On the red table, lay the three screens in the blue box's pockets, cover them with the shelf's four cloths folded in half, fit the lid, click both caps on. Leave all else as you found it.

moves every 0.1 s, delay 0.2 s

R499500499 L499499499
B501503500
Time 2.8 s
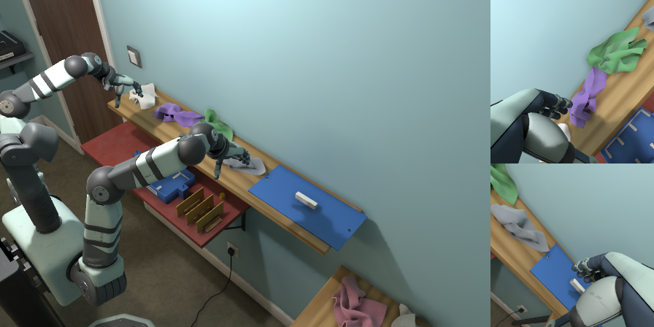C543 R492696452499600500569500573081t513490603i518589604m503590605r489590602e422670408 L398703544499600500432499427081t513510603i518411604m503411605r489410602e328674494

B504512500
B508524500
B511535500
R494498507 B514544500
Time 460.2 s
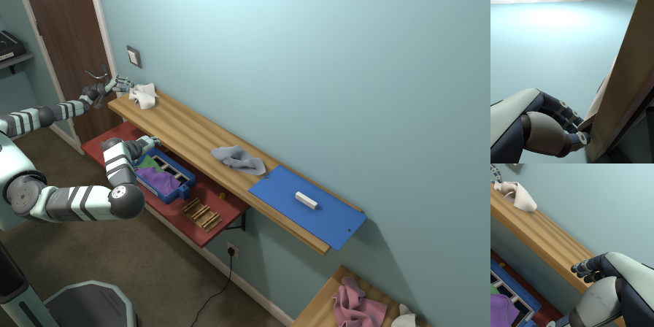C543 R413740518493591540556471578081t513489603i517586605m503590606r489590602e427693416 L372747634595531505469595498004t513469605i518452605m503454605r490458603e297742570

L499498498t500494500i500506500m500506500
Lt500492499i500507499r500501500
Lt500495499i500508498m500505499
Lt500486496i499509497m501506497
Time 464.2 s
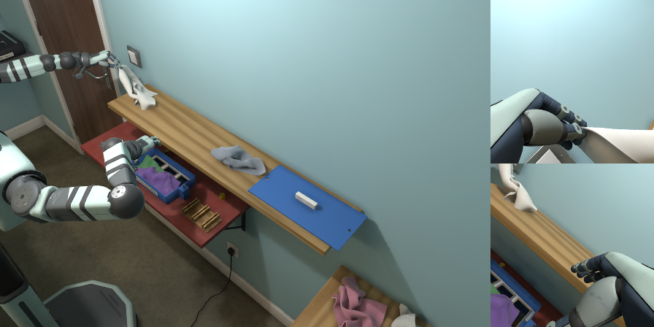C543 R413740518493591540556471578081t513489603i517586605m503590606r489590602e427693416 L369713619570570515434571474000t512462605i519455606m504466603r490462602e257701574

L496473472494494508500
L496477469495494507500
L496480466495494507500
L496481465494495506500
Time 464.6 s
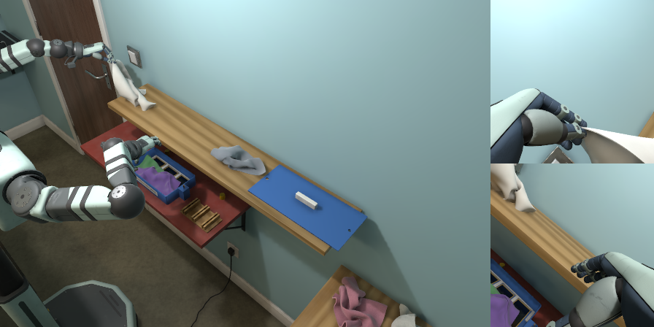C543 R413740518492591540556471578081t513489603i517586605m503590606r489590602e427693416 L367701608558580514428559462000t512461605i519455606m504465603r490462602e256691571

L496483465494495505500
L496484464494495505500
L497487465495495504500
L498490465495496504500
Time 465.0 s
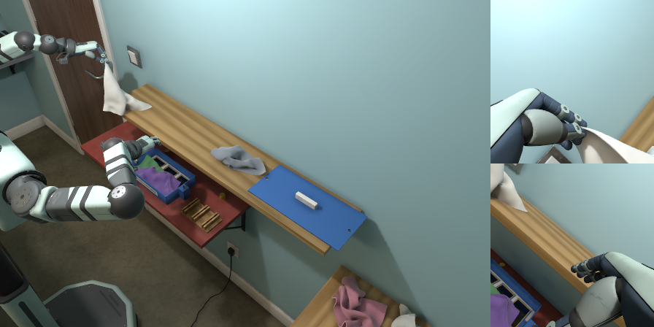C543 R413740518493591540556471578081t513489603i517586605m503590606r489590602e427693416 L365693593551585512428549452000t512461605i519455606m504465603r490462602e256682568

L499495465494497503500
L500500466494497502500e509489496
L501503467495498501500
L502505469495498501500
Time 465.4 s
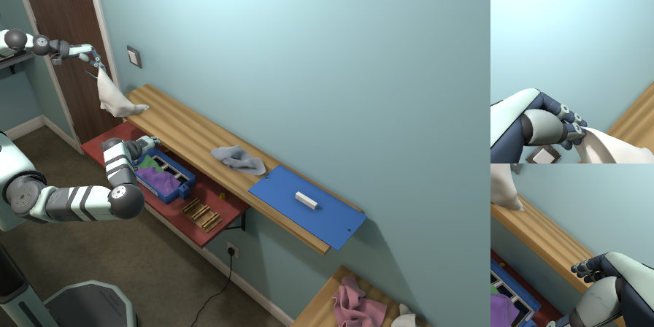C543 R413740518493591540556471578081t513489603i517586605m503590606r489590602e427693416 L365690578546588507429542443000t512461605i519455606m504465603r490462602e259674564

L502505470496498501500
L502505471496498501500
L501504477496499501500
L500502483
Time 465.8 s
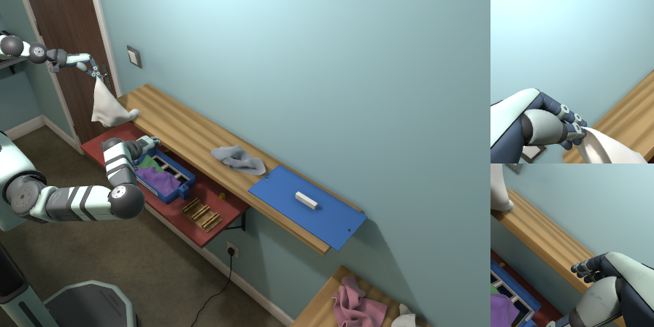C543 R413740518492591540556471578081t513489603i517586605m503590606r489590602e427693416 L366692565545589503430537438000t512461605i519455606m504465604r490462602e262670562

L499501490499500500500
L499500496499499500500
L499500498
hold
